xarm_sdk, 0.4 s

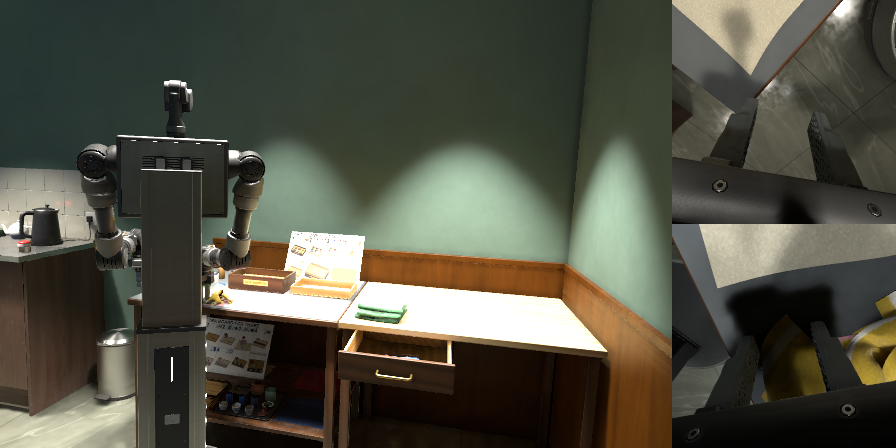R 453 -92 818, -1 -2 -100, 87 -50 0, 45. L 517 187 890, 12 1 -99, -99 1 -12, 44. Base. Camera -1693 -118 1423, 96 -26 -12, -26 -97 3
right.set_servo_cartesian([453.4, -92.2, 817.9, 179.8, 1.1, 60.1])
right.set_gripper_position(349)
left.set_servo_cartesian([516.6, 187.1, 890.0, -173.3, 0.5, -90.4])
left.set_gripper_position(336)
base.move(0.0, 0.0, 0.0)

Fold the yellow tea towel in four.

right.set_servo_cartesian([453.5, -92.3, 812.6, 179.8, 1.1, 60.1])
